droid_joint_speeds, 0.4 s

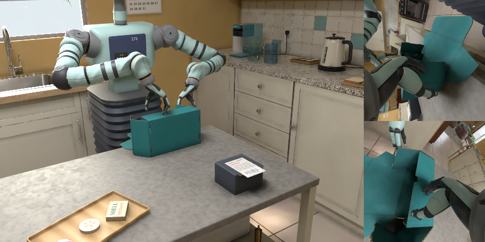R joints 63 40 -54 102 97 -92 35, 452 -58 174, -12 -19 -97, 48 85 -22, 54, tips 13 6 105, 18 73 106, 3 73 105. L joints 25 62 -44 131 66 -53 -21, 374 147 108, 51 0 -86, 0 100 0, 53, tips 12 -6 105, 17 -72 106, 4 -72 105. Torso joints 309. Base. Camera 1636 -644 605, -81 48 -34, 52 85 -3

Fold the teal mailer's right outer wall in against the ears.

[0.00, 0.00, 0.00, 0.00, 0.00, 0.00, 0.00, 0.19, 0.000, 0.000, 0.000, -0.002, -0.003, 0.000, 0.000, 0.000, 0.000, -0.27, -0.36, -0.02, -0.04, -0.81, 0.10, -0.07, 0.33, 0.000, 0.000, 0.000, 0.000, 0.000, 0.000, 0.000, 0.000, 0.000, 0.000, 0.000, 0.000, 0.000]
